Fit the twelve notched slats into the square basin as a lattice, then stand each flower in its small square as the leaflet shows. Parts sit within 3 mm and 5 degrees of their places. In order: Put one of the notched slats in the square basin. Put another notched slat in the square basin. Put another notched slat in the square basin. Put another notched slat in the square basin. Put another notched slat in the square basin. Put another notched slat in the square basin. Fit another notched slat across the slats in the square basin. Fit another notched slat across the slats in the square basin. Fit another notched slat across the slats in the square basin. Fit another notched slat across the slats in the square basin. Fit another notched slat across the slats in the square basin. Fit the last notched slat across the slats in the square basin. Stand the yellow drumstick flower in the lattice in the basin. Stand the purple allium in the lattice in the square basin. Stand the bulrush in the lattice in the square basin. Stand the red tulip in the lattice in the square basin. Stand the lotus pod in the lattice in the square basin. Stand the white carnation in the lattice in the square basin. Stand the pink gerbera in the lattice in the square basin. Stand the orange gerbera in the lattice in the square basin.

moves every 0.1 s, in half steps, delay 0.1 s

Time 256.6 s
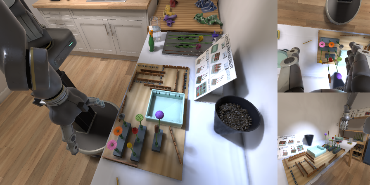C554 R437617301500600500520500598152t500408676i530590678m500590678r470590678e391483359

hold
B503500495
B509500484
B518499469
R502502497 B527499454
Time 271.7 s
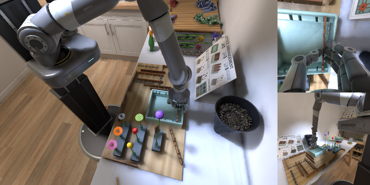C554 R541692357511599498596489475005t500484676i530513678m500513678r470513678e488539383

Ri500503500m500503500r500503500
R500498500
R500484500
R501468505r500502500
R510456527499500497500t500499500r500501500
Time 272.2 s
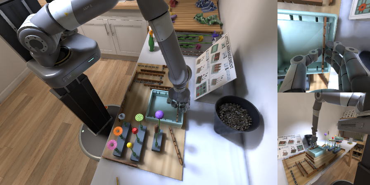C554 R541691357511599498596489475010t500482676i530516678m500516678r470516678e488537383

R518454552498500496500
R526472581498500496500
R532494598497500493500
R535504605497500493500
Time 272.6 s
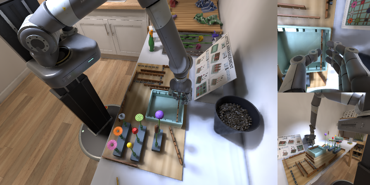C554 R544682368514599498596486475011t500482676i530516678m500516678r470517678e484532392

R535504605498500492500
R535502605498500492500e476528586
R533502604498500492500
R535502605496500491500
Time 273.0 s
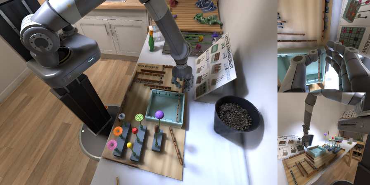C554 R552683391519598496595481475011t500481676i530516678m500516678r470517678e480537411

R534510599496500491500
R525532578
R518552552500500496500
R510550527500500496500
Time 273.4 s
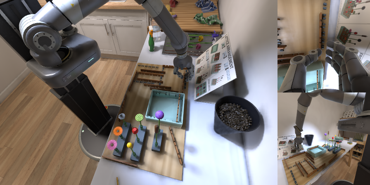C554 R560686412524597493594475475011t500481676i530516678m500516678r470517678e475548426

R503534507
R500516500
R499508497
hold
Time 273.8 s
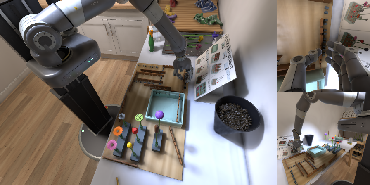C554 R561694416525597493593474475011t500481676i530516678m500516678r470517678e476556427

hold
hold
R497510501
R496520500
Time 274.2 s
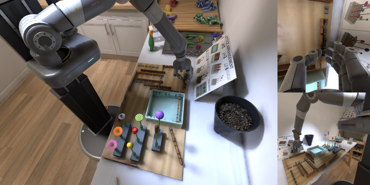C554 R561695416525596493593474475011t500481676i530516678m500516678r470517678e476556427

R494522499
R496520500
R496518500
R496516500
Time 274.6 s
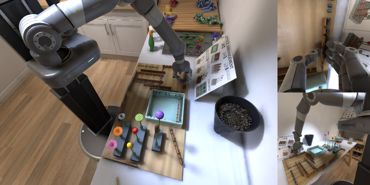C554 R560700416525597493593474475011t500481676i530516678m500516678r470517678e477559427

R497508501
hold
hold
R500500500
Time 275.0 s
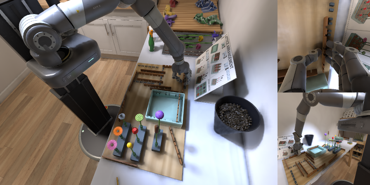C554 R559701416525596493593474475011t500481676i530516678m500516678r470517678e477560427

hold
hold
Rt500505500i500495500m500495500r500495500
hold
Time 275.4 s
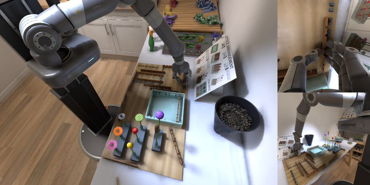C554 R560701416525596493593474475010t500482676i530516678m500516678r470516678e477560427

Rt500505500i500495500m500495500
Rt500505500i500495500m500495500r500495500
Rt500501500i500495500m500495500r500495500
Ri500499500m500499500r500495500
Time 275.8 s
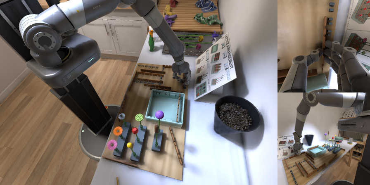C554 R560701416525596493593474475002t500486676i530511678m500511678r470512678e477560427

R500494500t500504498i500499499m500499499r500499499
R498482499t500509496i500498498m500498498r500499498
R497466501t500512495i500495498m500496498r500498498
R495452501i500495498m500495498
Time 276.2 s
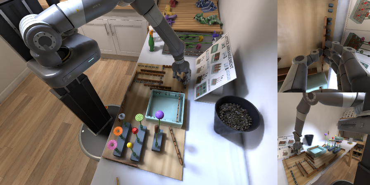C554 R559697416526596493593474475001t500487676i530511678m500511678r470511678e476556427

R495454501499500502500t500509496r500496498e488466509
R496464500r500495498e487476511
R497478501e490486508
R499488502e496492502
